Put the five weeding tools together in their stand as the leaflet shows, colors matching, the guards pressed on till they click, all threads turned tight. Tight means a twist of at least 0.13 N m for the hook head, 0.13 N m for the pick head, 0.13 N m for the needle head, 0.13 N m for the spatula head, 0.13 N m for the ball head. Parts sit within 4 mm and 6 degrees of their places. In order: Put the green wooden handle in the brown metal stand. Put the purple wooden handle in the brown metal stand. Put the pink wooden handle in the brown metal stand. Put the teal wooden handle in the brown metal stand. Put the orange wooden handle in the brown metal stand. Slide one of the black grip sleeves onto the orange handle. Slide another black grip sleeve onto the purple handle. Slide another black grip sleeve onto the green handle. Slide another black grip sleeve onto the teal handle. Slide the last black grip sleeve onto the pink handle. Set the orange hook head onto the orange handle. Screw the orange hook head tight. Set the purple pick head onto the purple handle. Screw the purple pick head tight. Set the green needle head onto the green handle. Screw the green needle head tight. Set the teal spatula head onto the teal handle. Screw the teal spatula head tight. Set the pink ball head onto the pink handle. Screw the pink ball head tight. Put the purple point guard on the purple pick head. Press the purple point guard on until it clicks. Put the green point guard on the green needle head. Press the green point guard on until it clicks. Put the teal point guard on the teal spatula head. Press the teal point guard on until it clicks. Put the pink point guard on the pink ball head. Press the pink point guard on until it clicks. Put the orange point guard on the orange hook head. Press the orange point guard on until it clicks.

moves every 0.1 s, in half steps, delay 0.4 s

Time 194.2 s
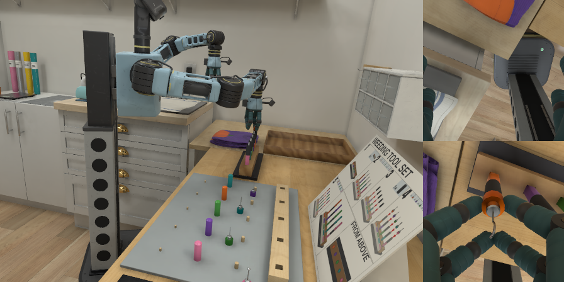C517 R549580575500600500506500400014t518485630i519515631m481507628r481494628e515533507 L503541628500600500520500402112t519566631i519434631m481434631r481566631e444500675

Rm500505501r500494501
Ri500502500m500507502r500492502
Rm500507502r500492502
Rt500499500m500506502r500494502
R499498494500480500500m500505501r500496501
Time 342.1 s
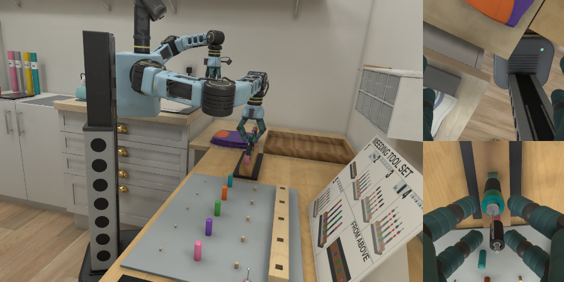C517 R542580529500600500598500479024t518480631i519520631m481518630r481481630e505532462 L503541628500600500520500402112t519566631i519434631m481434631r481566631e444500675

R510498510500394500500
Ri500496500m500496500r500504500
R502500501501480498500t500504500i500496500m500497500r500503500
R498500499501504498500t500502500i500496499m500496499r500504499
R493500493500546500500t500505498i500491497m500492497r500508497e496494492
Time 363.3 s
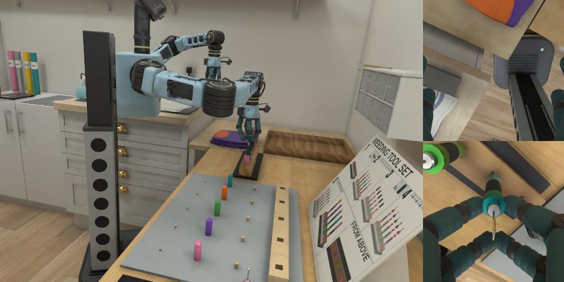C517 R539580531500600500540500408013t518486630i519515631m481506627r481495627e505533463 L503541628500600500520500402112t519566631i519434631m481434631r481566631e444500675

hold
Rt501508497i499486494m500492496r500508496
R498496499t500499500i500499500m500499500r500499500
Rt500498500i500502500m500502500r500498500
Rt500496500i500504500m500504500r500496500
Rt500493500i500507500m500510501r500490501
Rt501493500i500507500m500512502r500488502
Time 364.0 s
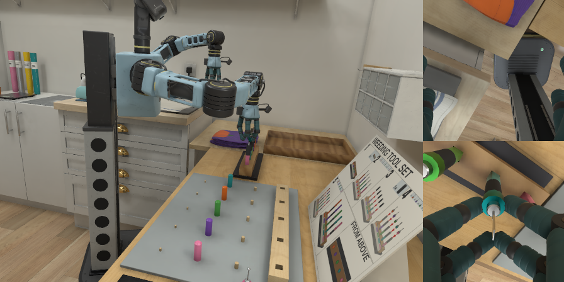C517 R539580532500600500532500405013t517485630i519515631m481506627r481495627e505533463 L503541628500600500520500402112t519566631i519434631m481434631r481566631e444500675

Rt501497500i500504500m500511502r500489502
Rm500507502r500492502
Rm500505501
Rm500503501
R498496499
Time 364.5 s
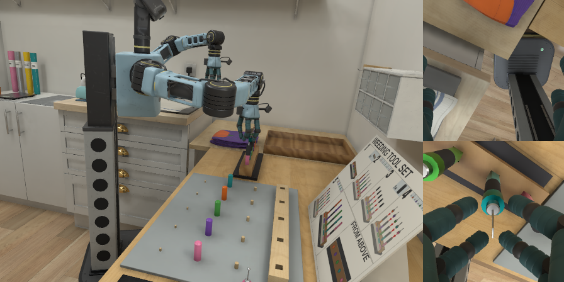C517 R539580532500600500531500405028t518478631i519522631m481515629r481485629e505533463 L503541628500600500520500402112t519566631i519434631m481434631r481566631e444500675

R498478499
R498456499
R497430500
R497412500
R497410500r500499500e507464507
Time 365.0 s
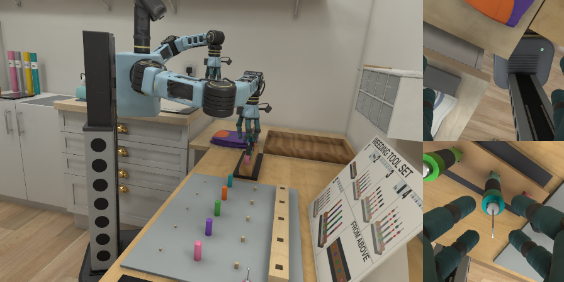C517 R539580532500600500531500405030t518477631i519523631m481523631r481478631e505533463 L503541628500600500520500402112t519566631i519434631m481434631r481566631e444500675

R498420499e507468507
R498446499e502476504
R498470499500500500500
hold
hold
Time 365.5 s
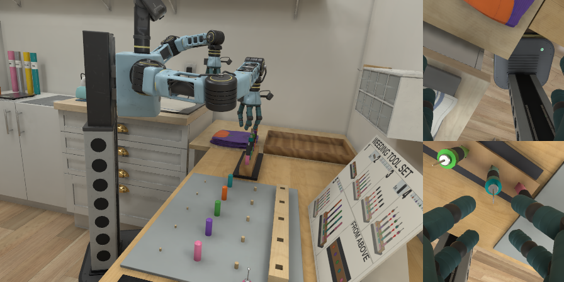C517 R539566532500600500531500405030t518477631i519523631m481523631r481477631e506528464 L503541628500600500520500402112t519566631i519434631m481434631r481566631e444500675

hold
hold
B502496500
B507485500
B513472500
B517464500
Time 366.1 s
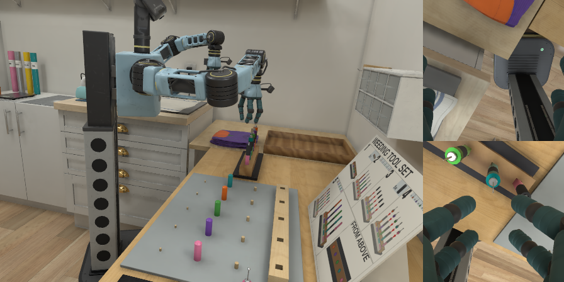C517 R539561532500600500531500405030t518477631i519523631m481523631r481477631e507525465 L503541628500600500520500402112t519566631i519434631m481434631r481566631e444500675

B516467500
B510479500
hold
hold
hold
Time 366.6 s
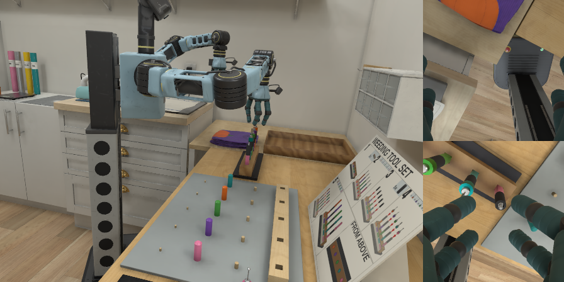C517 R547561521500600500531500405030t518477631i519523631m481523631r481477631e513525457 L511541618500600500520500402112t519566631i519434631m481434631r481566631e451500666

hold
hold
hold
hold
hold
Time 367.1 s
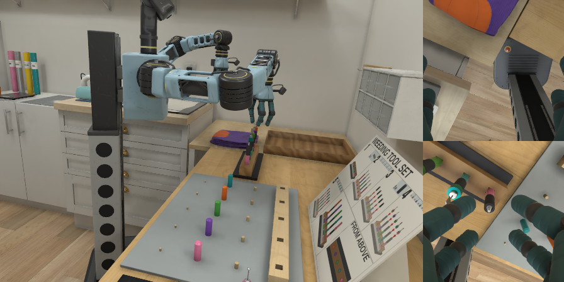C517 R548560520501600500531499405030t518477631i519523631m481523631r481477631e516525452 L512541616500600499520499402112t519566631i519434631m481434631r481566631e453500662

R491500469 L476500520
R486506431500498500500 L460500535
R476510386 L446500547
R468512356500498500500 L445498549
R464516338500498500500 L459498537
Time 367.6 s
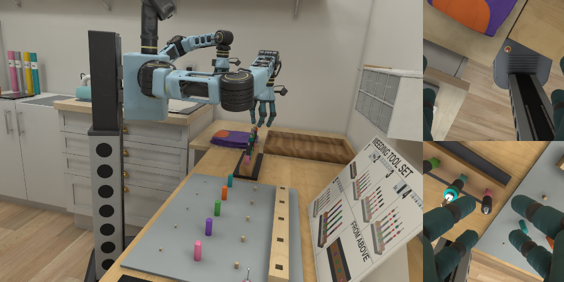C517 R548561519500600500531500405030t518477631i519523631m481523631r481477631e516525452 L512541615500600500520500402112t519566631i519434631m481434631r481566631e454500662

R462518330499496502500
R464522328499496502500
R464524328499496502500 L496500502
R462528327
R461530329497496500500
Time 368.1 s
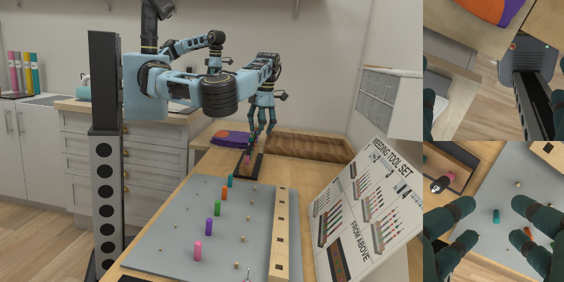C517 R544563496501600501532500405030t518477631i519523631m481523631r481477631e504527436 L504541623501600499520499402112t519566631i519434631m481434631r481566631e444506667

R461532329
R462534330497496500500e383484477
R462536330e393490487
R461538331499496502500
R463540333
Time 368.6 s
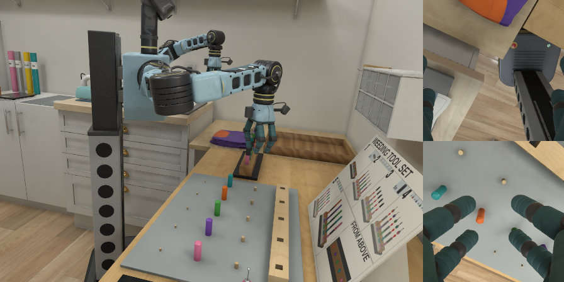C517 R537568462500600501535501406030t518477631i519523631m481523631r481477631e477524420 L503541624500600500520500402112t519566631i519434631m481434631r481566631e443506667

R463544333498496499500
R463546333
R463548333
R465550334497498500500
R463552335497496500500
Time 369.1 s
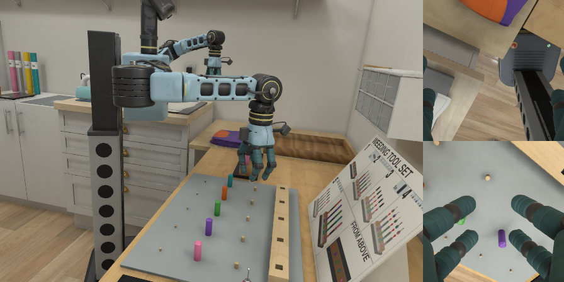C517 R531576429500600501537501407030t518477631i519523631m481523631r481477631e456522418 L503541624500600500520500402112t519566631i519434631m481434631r481566631e443506667

R465554337e522516496
R466554342
R469550362496498499500
R476542386496498499500
R483528421
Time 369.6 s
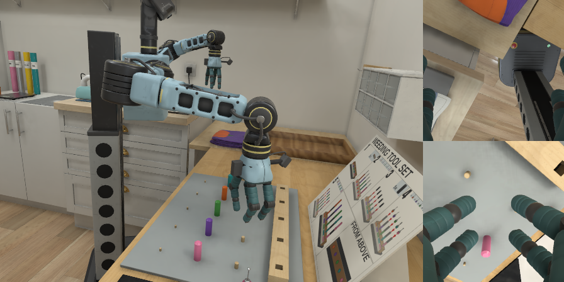C517 R524586397500600502539502408030t518477631i519523631m481523631r481477631e451520418 L503541624500600500520500402112t519566631i519434631m481434631r481566631e443506667

R491516451
hold
R499502492
hold
hold
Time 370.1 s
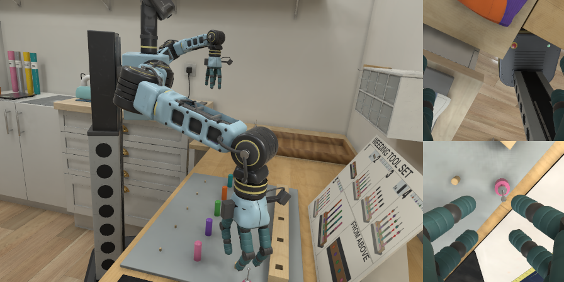C517 R519595373500600501540501408030t518477631i519523631m481523631r481477631e458524417 L504541624500600500520500402112t519566631i519434631m481434631r481566631e443506667

hold
hold
hold
R499498504 L496498502
L495498504
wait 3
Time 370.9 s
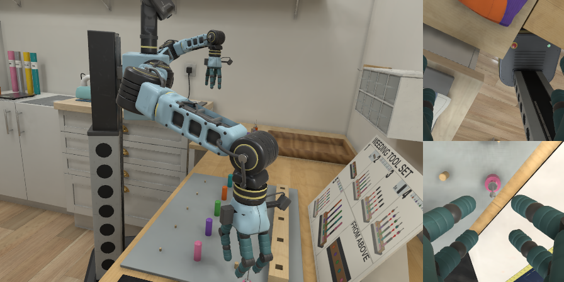C517 R519595371500600500540500408030t518477631i519523631m481523631r481477631e460524418 L503541624500600500520500402112t519566631i519434631m481434631r481566631e443506667

hold
R496516502
R495536504
R495552504
R496558502
R497556500
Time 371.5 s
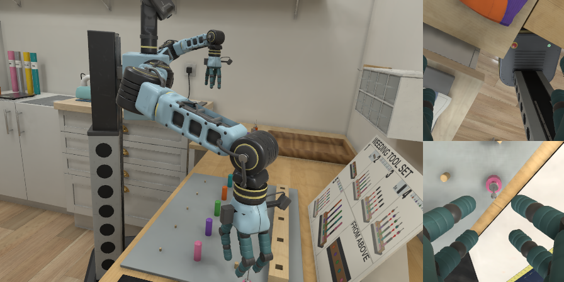C517 R519595371500600500540500408030t518477631i519523631m481523631r481477631e460524418 L503541624500600500520500402112t519566631i519434631m481434631r481566631e443506667

R497548500t500504500i500495500m500496500r500504500
R497536500
R497522500t500504500i500495500m500496500r500504500
Rt500504500i500495500m500496500r500504500
R499504502t500504500i500495500m500496500r500504500
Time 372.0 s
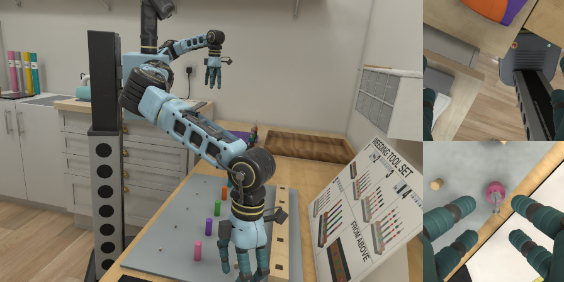C517 R518605371500600500540500408030t518477631i519523631m481523631r481477631e462525418 L503541624500600500520500402112t519566631i519434631m481434631r481566631e443506667

R499500502t500504500m500496500r500504500
Rt500501500i500498499m500499500r500501500
R499496502t500503498i500493497m500495498r500505498
R499490502t500506497i500488495m500490496r500510496
R499478502t500507497i500488495m500490496r500510496
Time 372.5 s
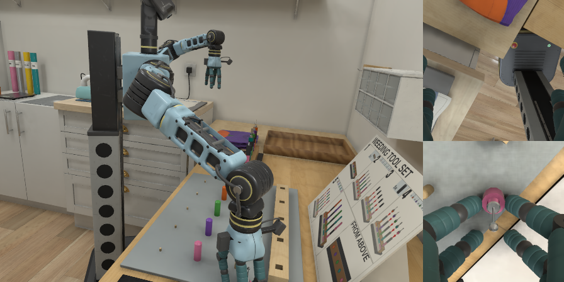C517 R518610371500600500540500408017t518483631i519517631m481517631r481483631e464526418 L503541624500600500520500402112t519566631i519434631m481434631r481566631e443506667

R497466500t500508498i500488496
R497458500i500488496r500504499
R497456500
R499466502
hold
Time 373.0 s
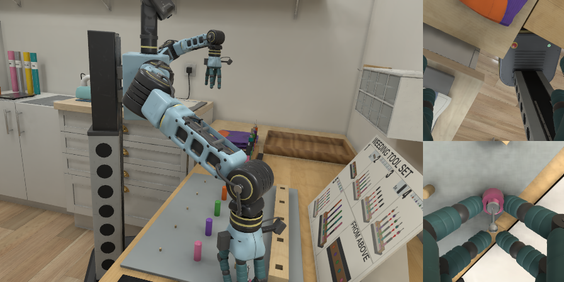C517 R518609371500600500540500408014t518485630i519515630m481508628r481492628e464526418 L503541624500600500520500402112t519566631i519434631m481434631r481566631e443506667

hold
hold
hold
R501488530500496500500
R506476564500494500500
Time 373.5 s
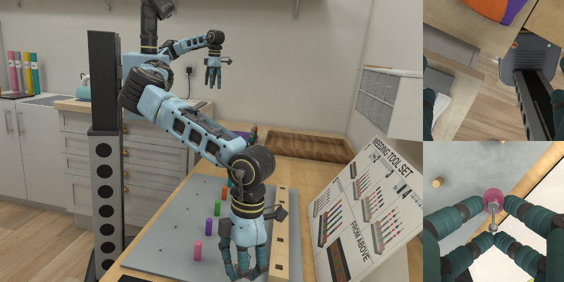C517 R518602371500600500540500408014t518485630i519515631m481507627r481493628e461525418 L503541624500600500520500402112t519566631i519434631m481434631r481566631e443506667

R511462604500490500500
R514452631500490500500e436484503
R516446649500488500500
R516446659503488500500
R518448663503488500500
R519450664503486500500
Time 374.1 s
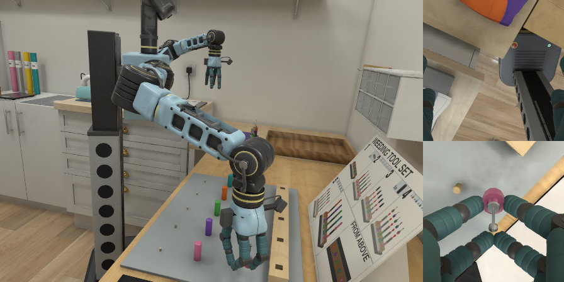C517 R519599378500600500542500409014t518485630i519515631m481507627r481493628e457523417 L503541624500600500520500402112t519566631i519434631m481434631r481566631e443506667

R518454666502486501500
R518456666502486501500
R518458666502486501500e532508496
R518460666503488500500e545514496
R517462668504488501500e564518497
